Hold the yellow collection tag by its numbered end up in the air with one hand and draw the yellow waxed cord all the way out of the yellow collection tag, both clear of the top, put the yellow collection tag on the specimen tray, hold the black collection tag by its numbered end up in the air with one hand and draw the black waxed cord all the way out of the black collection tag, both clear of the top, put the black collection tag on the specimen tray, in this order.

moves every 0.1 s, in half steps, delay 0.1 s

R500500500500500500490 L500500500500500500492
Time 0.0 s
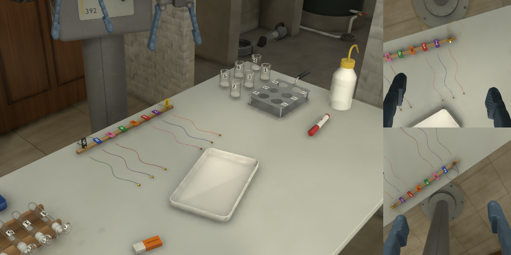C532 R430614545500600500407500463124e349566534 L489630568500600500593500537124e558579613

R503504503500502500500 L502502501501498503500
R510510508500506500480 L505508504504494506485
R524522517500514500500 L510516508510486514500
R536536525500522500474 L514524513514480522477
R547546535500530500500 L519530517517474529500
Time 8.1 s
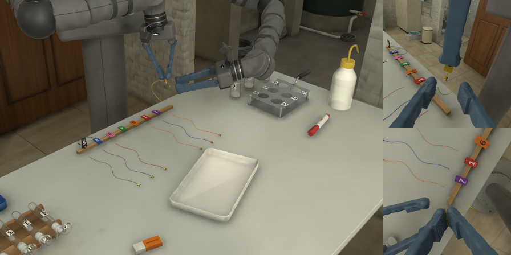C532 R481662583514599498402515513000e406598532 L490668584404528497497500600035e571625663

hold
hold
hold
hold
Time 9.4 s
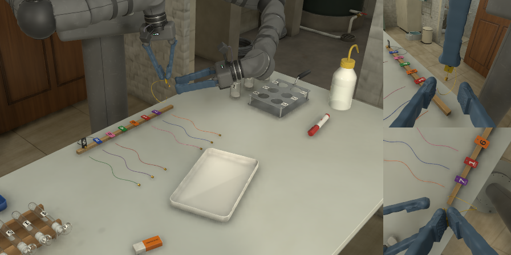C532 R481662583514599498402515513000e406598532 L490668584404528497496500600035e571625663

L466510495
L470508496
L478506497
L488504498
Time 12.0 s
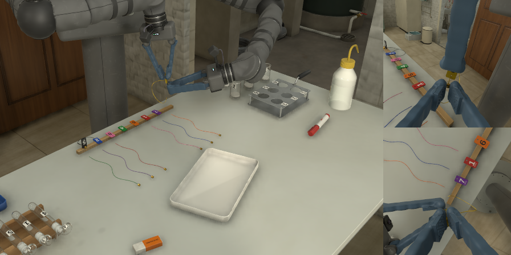C532 R481662583514599498402515513000e406598532 L483671582404528497497500600004e570628661

R499480502499500489500e486504493 L525472502
R499472502498500487500e482500492 L535460502
R499466502499500485500 L550450502
R499464502497500484500 L565442501
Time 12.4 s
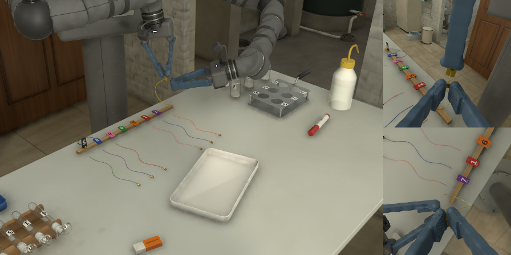C532 R481659583519598498403519513000e404599531 L487667583404528496496500600004e571625662

R499470502498500487500 L579444504
R499476502499500489500 L590448503
R499484502500500494500 L598454504
R500488500 L602458504
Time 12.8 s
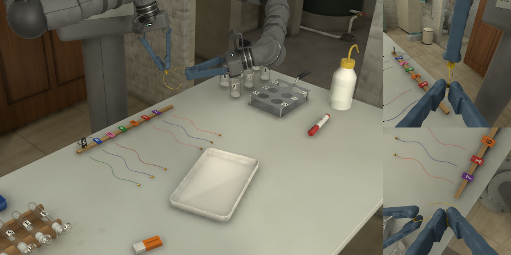C532 R481654583527596497405527512000e401597530 L497658583404528496496500600004e572619666

R500490500499500497500 L606460505
R500490500 L606460505
R498492499499500497500 L606460505
R498492499 L604462504
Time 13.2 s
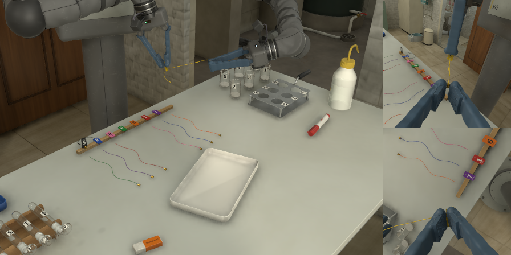C532 R481652583529596496405530512000e400597530 L517650584404528496496500600004e573615668

R500492500501500498500 L596464504
R500492500501500498500 L585470504
L565476501
L544484500
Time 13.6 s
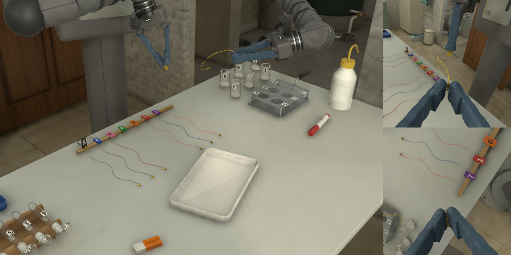C532 R481650583530595496406531512000e400596530 L534644584404528496496500600004e573613666

R500498500 L523490500
hold
hold
hold
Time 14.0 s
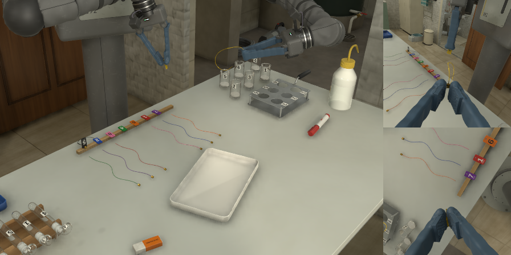C532 R481650583531595496406531512000e399596530 L539642584404527497497500600004e573613664

hold
hold
hold
hold
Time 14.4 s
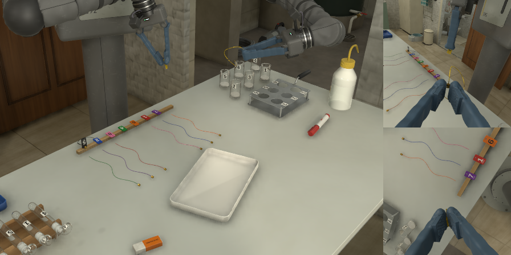C532 R481650583531595496406531512000e399596530 L540642584404527497497500600004e573613664

hold
hold
hold
hold
